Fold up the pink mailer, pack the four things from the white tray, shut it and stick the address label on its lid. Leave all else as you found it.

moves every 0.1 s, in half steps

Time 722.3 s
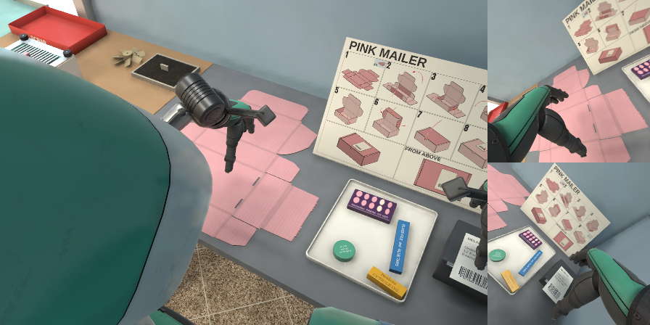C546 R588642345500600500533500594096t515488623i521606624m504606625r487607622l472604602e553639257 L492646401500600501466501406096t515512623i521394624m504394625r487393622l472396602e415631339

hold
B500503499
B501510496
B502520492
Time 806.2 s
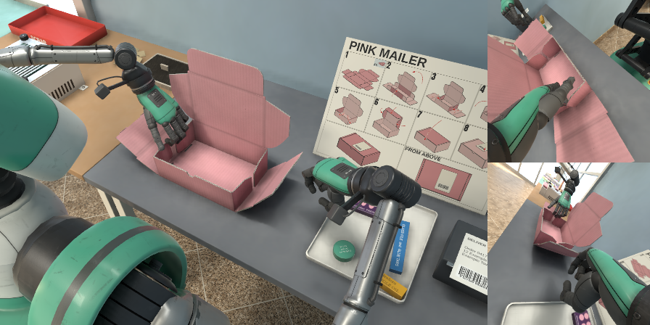C546 R531670387485597521445474579007t518531609i518563611m506543577r490540566l478539560e517664294 L436680449480597514418476551000t565404580i523419605m505416611r487422606l468431591e348613436

Rt500471517i500532517m498528543
Rt500462512i506539510m499551545 Lr499497501
Ri505525502m499552528
Rt498483499i505510499m502535509 Lm500499499
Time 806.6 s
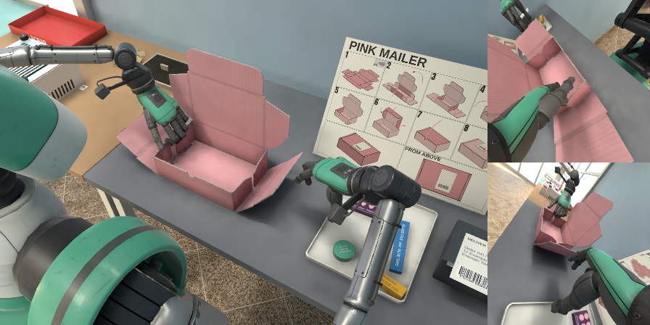C546 R531670387485597521445474579089t518493624i522603625m505593625r490540566l478539560e517664295 L436680449480597514418476551000t565404580i523419604m505416611r487422606l468431591e348613436

Rt497492499i502504499m502520500
Ri502503499
hold
Li501497502m500500501
hold
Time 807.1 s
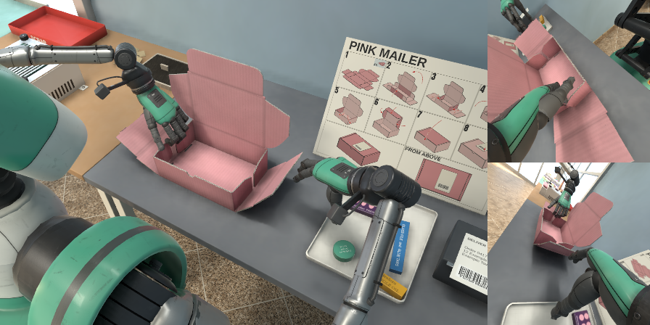C546 R531670387485597521445474579096t515488623i524606624m506607625r490540566l478539560e517664295 L436680448480597514418476551000t565404580i523419605m505415611r487421606l468431591e348613436

Li500498502
hold
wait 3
R472496527505486505500t500508501i500493501m500496500 Li501498503
R443488552509472508500t500510501i500491501m500494500 Lr499498502
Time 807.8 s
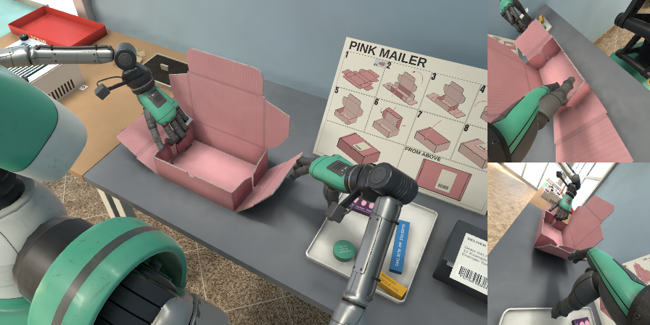C546 R527669390481596522440471575096t515492624i524602625m506605625r490540566l478539560e517665296 L436680448480597514418476551000t565404580i523420605m505415611r487421606l468431591e348613436

R433480562506466503500t500509501i500492501
R438476559498468498500t500507500i500494500m500494500 Li501497502
R442476556495472495500t500507500i500494500m500494500 Lr500498501
R445478552493476493500t500506500i500494500m500494500
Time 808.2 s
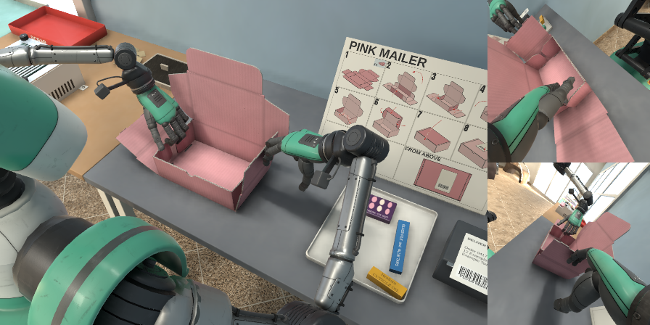C546 R514665402479596516425473560078t515502624i524593625m506596625r490540566l478539560e518663312 L436680448480597514418476551000t565404580i523420605m505415611r487422606l468431591e348613436

R444484548492484488500t500507500i500494500m500494500
R441492543492490488500t500507500i500494500m500495500
R441504540492496488500t500506500i500494500m500495500 Li501496501
R444514536492498488500t500505500i500494500m500495500
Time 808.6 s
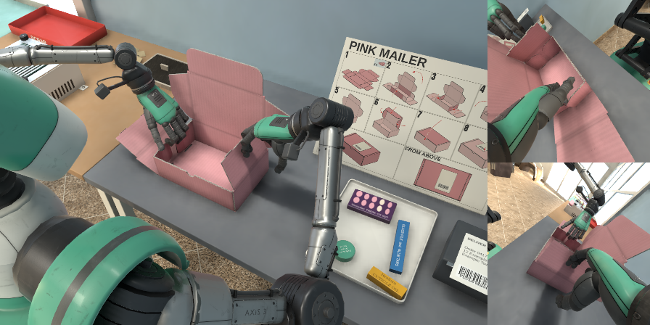C546 R502664410487599509419484556063t515509624i524586625m506589625r490540566l478539560e518661324 L436680449480597514418476551000t565404580i523420605m505415611r487422606l468431591e348613436

R451524531492500486500t500505500i500494500m500495500
R461536525491500486500t500505500i500495500m500495500
R472544519491500486500t500504500i500495500m500495500
R481548513490500488500t500504500i500495500
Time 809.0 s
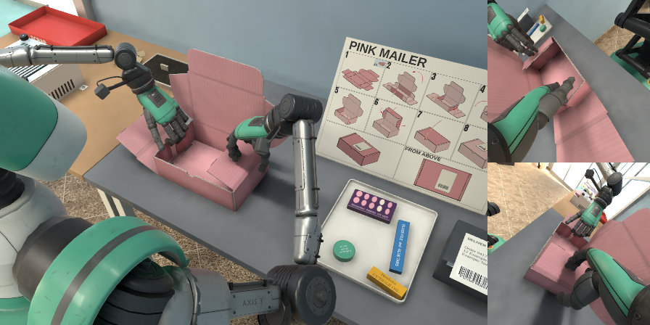C546 R495670415495600503418494557052t515514624i524580625m506583625r490540566l478539560e515661329 L436680449480597514418476551000t565404580i523419605m505416611r487422606l468431591e348613436

R493550505494500491500t500504500m500496500 Lr499498502
R502548500i500495500m500496500 Li501498502
R509542496498500498500t500504500i500495500m500496501
R511534494i500496500m500496501
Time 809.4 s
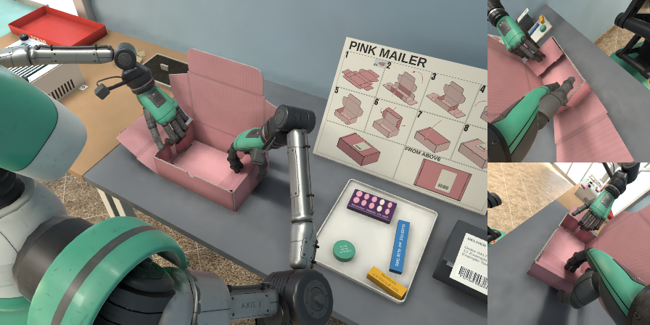C546 R495680415499600500418499557043t515518624i524575625m506578625r490540566l478539560e514663328 L436680449480597514418476551000t565404580i523419605m505416611r487422606l468431591e348613436

R510528500498498498500t500503500i500501500m500502501
R509518506500496498500t500503500
R505508507507498493500t500503500
R502502502513500486500t500504500
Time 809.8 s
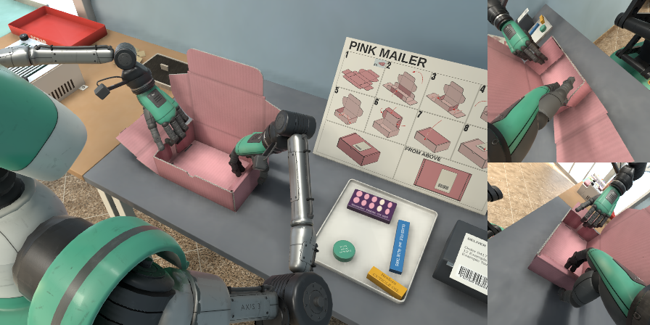C546 R496683416503600503417500556042t515522624i524577625m506580625r490540566l478539560e514664327 L436680449480597514418476551000t565404580i523419605m505416611r487422606l468431591e348613436

R500500498516500483500i499500500 Lr499497501
R499502496518498483500t500503500
R498504498518498483500t500503500
R500504498518500481500i501500500 Li502498502
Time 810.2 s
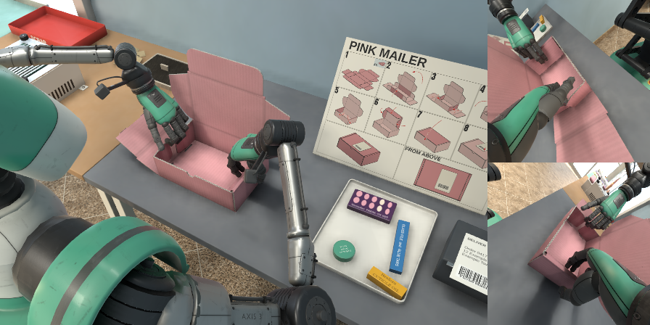C546 R496683415515598516417504555039t515525624i523579625m506580625r490540566l478539560e515666321 L436680448480597514418476551000t565404580i523419605m505416611r487422606l468431591e348613436

R500504498516500483500t500503500i501500500
R500504498513498484500
R500504498511498486500t500502500
R500504498511498488500t500502500i499500500 Li501498502
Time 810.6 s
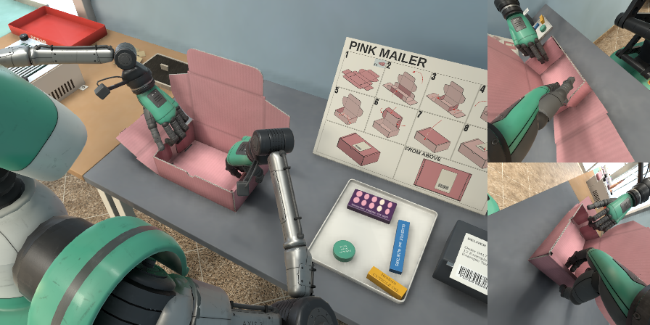C546 R496683415525593525417508555037t515528624i524580625m506580625r490540566l478539560e515666317 L436680449480597514418476551000t565404580i523420605m505416611r487422606l468431591e348613436

R500504498509498487500t500502500
R500502498509500487500
R502502500505500493500t499502500
Ri501500500
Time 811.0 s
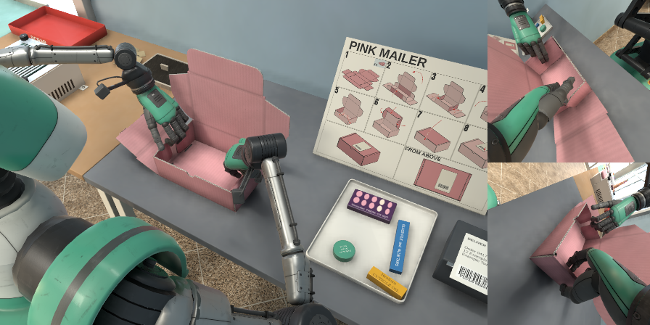C546 R496683415531590530417510555035t515530624i523581625m506580625r490540566l478539560e515667314 L436680448480597514418476551000t565404580i523420605m505416611r487421606l468431591e348613436

Rt500502500
Rt500502500
hold
hold
Rt500501500
Rt500501500 Lr499498501
hold
Rt500502500
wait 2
Rt500502500 Li501497502
Lr499499502
hold
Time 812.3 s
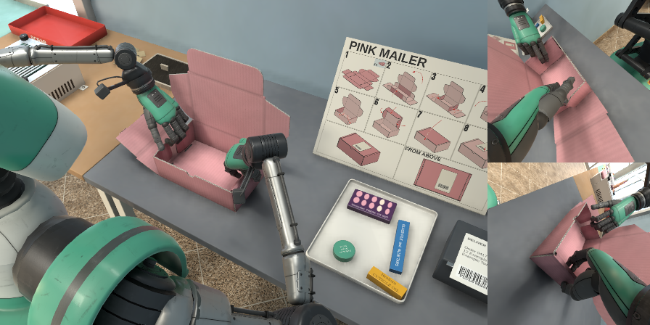C546 R496683415531590530417510555030t515536624i524582625m506580625r490540566l478539560e515667314 L436680448480597514418476551000t565404580i523420605m505416611r487422606l468431591e348613436

Rt500502500
hold
Lr499497501
Rt500502500
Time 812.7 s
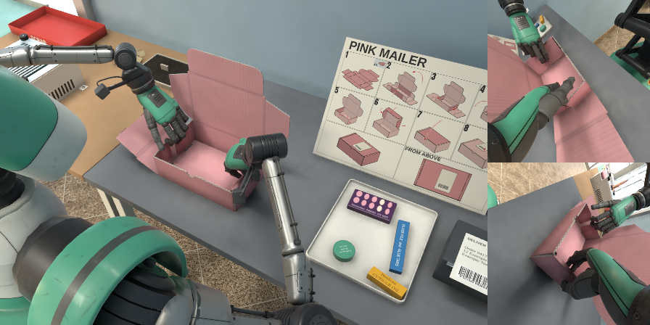C546 R496683415531590530417510555029t515537624i524582625m506580625r490540566l478539560e515667314 L436680448480597514418476551000t565404580i523420605m505416611r487423606l468431591e348613436

hold
R502502500500500500500t500498500m500499500
R504502501506500509500t501509497i499494500m500494499r500500498l500500499
R506502501513500519500t502517493i499489500m500490498r500500497l501500497
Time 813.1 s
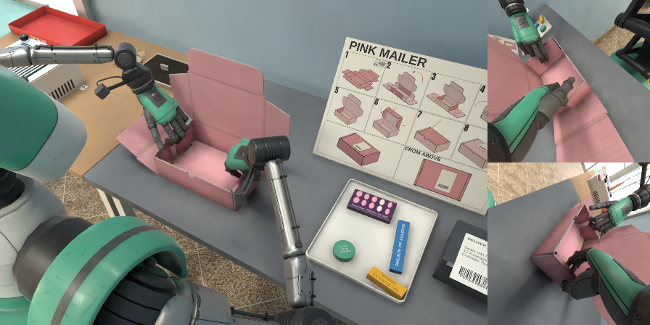C546 R497683415527591533417505555026t516538624i524581625m506578625r490540565l478539559e515667312 L436680448480597514418476551000t565404580i523420605m505416611r487422606l468431591e348613436

R508502500514500523500t501513495i499491500m500493498 Lr499497502
R506502499516500523500t501513495i499492499m500494498r500500497
R502502500516500523500t501513495i500494499m500494499r500500497l500500497
R502502500516500523500t501513495i500494499m500494499
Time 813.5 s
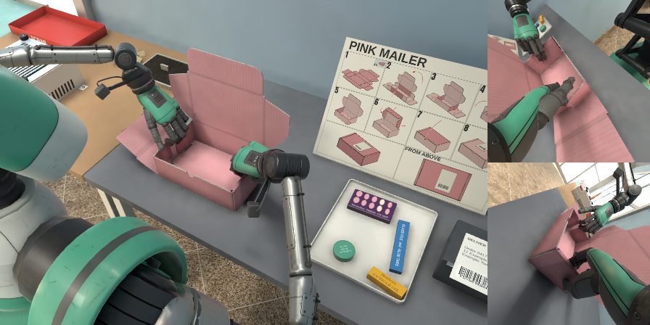C546 R497683415511590543418484555017t515542622i523575625m506574624r490540562l479539556e513670305 L436680448480597514418476551000t565404580i523420605m505416611r487422606l468431591e348613436

R502500500516500523500t502514494i500494499m500493498r500501497l500501498
R502502500516500523500t502516494i499494499m500492498l500501498
R502502500515500525500t502516494i499494499
R502502500515500525500t503516493i499494499m499491497r499501498l500501499 Li501496502
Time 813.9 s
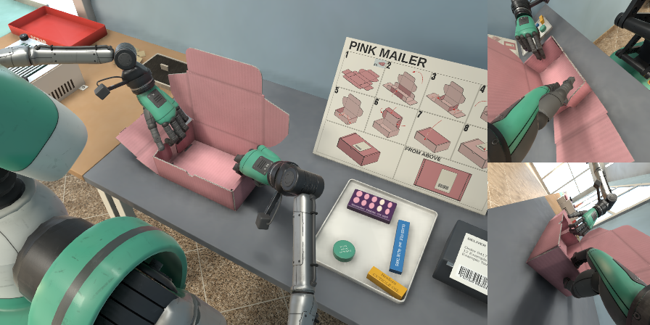C546 R498683414498586551422467552014t514544622i523574625m507574625r490541559l479540554e510673300 L436680448480597514418476551000t565404580i523420605m505416611r487422606l468431591e348613436

R502502500517500526500t503516493i499493499m499489496l500501499
R502502500518500524500t504517493i499492499m499487496 Lr499497501
R502502500516500523500i499491498m499486495r500501499l500501499
R502502502516500523500t506517492r500501499
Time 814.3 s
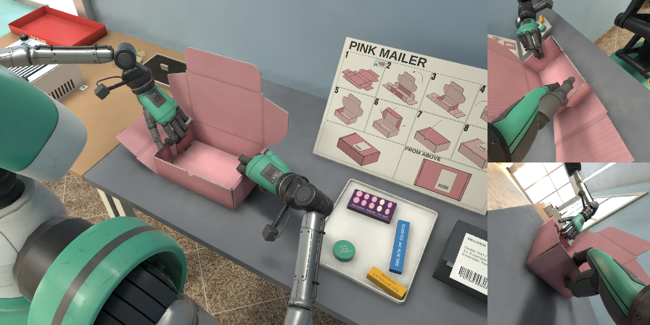C546 R498683414483577562430446547013t513546621i523573625m506575626r490542558l478541552e505677297 L436680448480597514418476551000t565404580i523420605m505416611r487421606l468431591e348613436

R500502502511500516500t506517492i499490498m499484494 Li501496501
hold
Rt507518492i499489498m499482493r500501499l500500499
Li501496502
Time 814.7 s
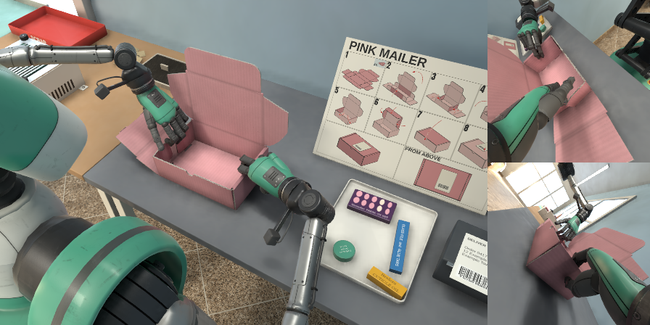C546 R498684414480574564432442545013t513547621i523573625m506576626r490543557l478542552e502679297 L436680449480597514418476551000t565404580i523420605m505416611r487422605l468431591e348613436

Lr500497502
R497498504500500500500
R497498506492500490500t508517492i499489497r500500499
R495496505484500477500
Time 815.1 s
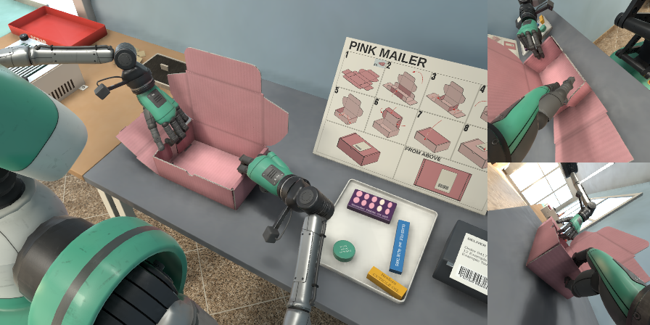C546 R498684414484578561429448548013t513546621i524573625m506575626r490543556l478542551e504678297 L436680449480597514418476551000t565404580i523419605m505416611r487421606l468431591e348613436

R493496505481500470500
R493496505479500470500 Lr499498502
R493498507479500470500t507520491m499485494
R493498507479498470500
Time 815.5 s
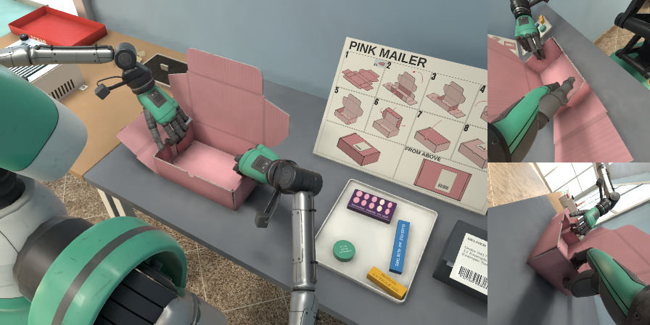C546 R498683415500586550421470553013t515544623i523571624m506572624r490543556l478542551e511672301 L436680448480597514418476551000t565404580i523419605m505416611r487421606l468431591e348613436

R493498505479500470500t506522489i499492499m500488496
R493500505478500467500t506525488i499491498m500488496
R493500505478500467500
R495502503481500472500t504527487
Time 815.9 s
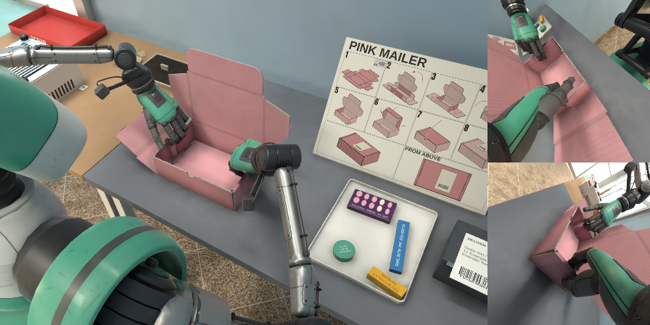C546 R497682415523591535417500555013t517542624i523570624m506569623r490543556l478542551e516667309 L436680448480597514418476551000t565404580i523419605m505416611r487422606l468431591e348613436

R500504502494500491500
R504506499504500509500 Li500498502
R507506497512502521500
R507504497514502523500 Lr499498501
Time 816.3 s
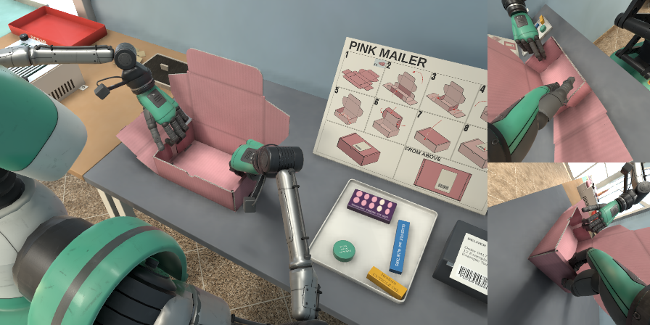C546 R497683415517590539417492555013t517543624i523571624m506570624r490543556l478542551e515667308 L436680448480597514418476551000t565404580i523419605m505416611r487422606l468431591e348613436

R505504497514500523500
R504504499514500523500 Li501498502
R504504499516500523500
R504502499516500523500
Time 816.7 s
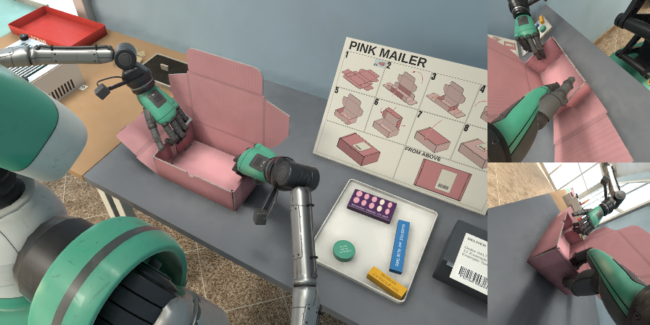C546 R498683414504588548419475553012t516544623i523571624m506571624r490543556l478542551e513670302 L436680448480597514418476551000t565404580i523419605m505416611r487422606l468431591e348613436

R504502499516502523500
R504502501516502523500t504524488i499489498m500486495
R504502501514500523500
R504502501514500523500t505522489i499488497m499484494
